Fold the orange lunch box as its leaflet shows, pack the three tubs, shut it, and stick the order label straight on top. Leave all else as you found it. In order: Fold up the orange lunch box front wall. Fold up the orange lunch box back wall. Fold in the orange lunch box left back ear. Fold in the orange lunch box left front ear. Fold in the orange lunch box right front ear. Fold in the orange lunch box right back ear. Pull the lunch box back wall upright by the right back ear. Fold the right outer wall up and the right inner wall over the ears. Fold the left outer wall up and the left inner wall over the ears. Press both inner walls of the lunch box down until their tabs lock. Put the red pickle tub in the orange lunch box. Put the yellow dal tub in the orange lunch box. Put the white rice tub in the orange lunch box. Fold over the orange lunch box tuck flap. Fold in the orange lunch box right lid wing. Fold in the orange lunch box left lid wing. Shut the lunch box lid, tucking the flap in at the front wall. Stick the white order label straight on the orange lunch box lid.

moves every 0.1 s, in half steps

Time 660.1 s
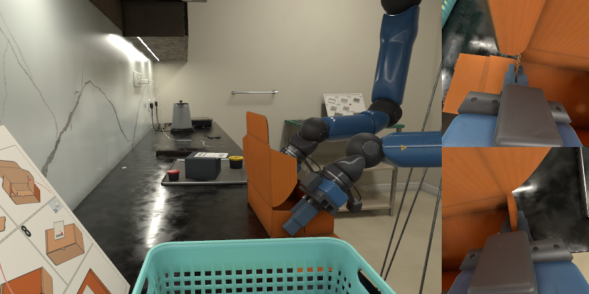C511 R526572452435576491486500599013e632520497 L533572397428568486486505599007e653520396

hold
L498510500502500500518
L496506502510500501500
L496506502
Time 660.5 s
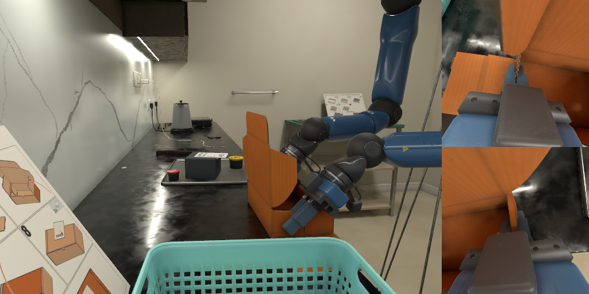C511 R526572452435576491486500599013e632520497 L533572398428569489486501599007e653520396

L500502500
L514484501500500502500
L530464504
L542454506500500500500
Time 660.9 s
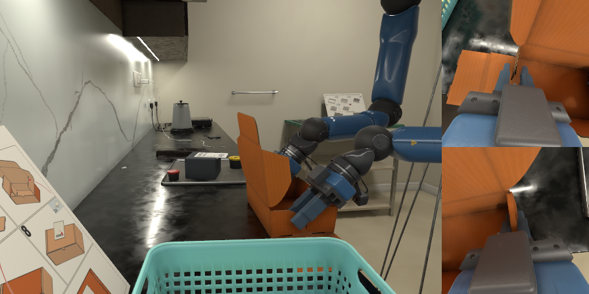C511 R526572452435576491486500599013e633520498 L538567398428568490486500599025e658520395

L548452507
L550452509
L542452508500500498475
L503450516507502488500
